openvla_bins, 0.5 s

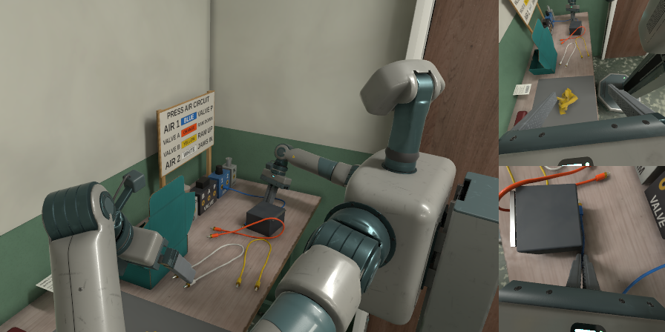R 66 188 1700, -31 94 12, -68 -31 66, 5. L -173 183 735, 16 47 87, 95 16 -27, 128. Base. Camera 1649, 5 -92 -39

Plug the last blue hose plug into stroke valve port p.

123 119 133 124 191 156 0 128 128 128 128 128 128 255 128 128 128
